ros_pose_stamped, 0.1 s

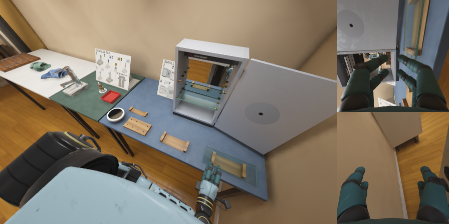R -76 -240 616, -89 -22 -40, -1 89 -46, 112, tips 19 -66 131, 19 66 131, -19 66 131, -19 -66 131. L 350 -72 901, 99 2 -16, -16 1 -99, 18, tips 19 17 131, 19 -17 131, -19 -17 131, -19 16 130. Base. Camera 118 37 1479, 57 33 -76, 50 -87 0
right_pose: {position: {x: -0.0762, y: -0.2397, z: 0.6157}, orientation: {x: -0.119, y: -0.829, z: 0.205, w: 0.506}}
right_gripper: {position: 0.1117}
right_thumb: {thumb_x: 0.0186, thumb_y: -0.0659, thumb_z: 0.1312}
right_index: {index_x: 0.0186, index_y: 0.0657, index_z: 0.1312}
right_middle: {middle_x: -0.0186, middle_y: 0.0657, middle_z: 0.1312}
right_ring: {ring_x: -0.0186, ring_y: -0.0657, ring_z: 0.1312}
left_pose: {position: {x: 0.3497, y: -0.0719, z: 0.9013}, orientation: {x: -0.540, y: 0.536, z: -0.451, w: 0.466}}
left_gripper: {position: 0.0177}
left_thumb: {thumb_x: 0.0186, thumb_y: 0.0172, thumb_z: 0.1308}
left_index: {index_x: 0.0186, index_y: -0.0168, index_z: 0.1314}
left_middle: {middle_x: -0.0186, middle_y: -0.0168, middle_z: 0.1314}
left_ring: {ring_x: -0.0186, ring_y: 0.0163, ring_z: 0.1305}
base: {forward: 0.0000, left: 0.0000, turn_left: 0.000}

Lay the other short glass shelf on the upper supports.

right_pose: {position: {x: -0.0761, y: -0.2395, z: 0.6158}, orientation: {x: -0.119, y: -0.829, z: 0.206, w: 0.507}}
left_pose: {position: {x: 0.3473, y: -0.1101, z: 0.8856}, orientation: {x: -0.523, y: 0.615, z: -0.443, w: 0.390}}
left_gripper: {position: 0.0174}
left_index: {index_x: 0.0186, index_y: -0.0167, index_z: 0.1314}
left_middle: {middle_x: -0.0186, middle_y: -0.0164, middle_z: 0.1315}
left_ring: {ring_x: -0.0186, ring_y: 0.0166, ring_z: 0.1306}
